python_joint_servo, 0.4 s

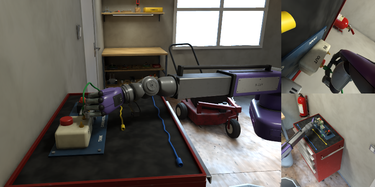R joints -44 95 229 29 -12 -113, 723 648 93, 96 22 -14, -22 98 2, 0, tips 19 37 104, 20 57 104, 7 33 70, -8 29 64, -17 31 56. Torso joints 536. Camera 334 1229 363, 30 -90 -31, -95 -32 -1
arm.servo_j([-0.773, 1.656, 0.229, 0.498, -0.214, -1.969])
arm.gripper.move(0.000)
arm.move_thumb(0.019, 0.037, 0.104)
arm.move_index(0.020, 0.057, 0.104)
arm.move_middle(0.007, 0.033, 0.070)
arm.move_ring(-0.008, 0.029, 0.064)
arm.move_little(-0.017, 0.031, 0.056)
torso.move(0.536)

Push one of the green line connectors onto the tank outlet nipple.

arm.servo_j([-0.773, 1.653, 0.229, 0.501, -0.213, -1.972])
arm.move_thumb(0.019, 0.048, 0.097)
arm.move_index(0.021, 0.046, 0.097)
arm.move_ring(-0.008, 0.028, 0.063)
arm.move_little(-0.016, 0.031, 0.057)
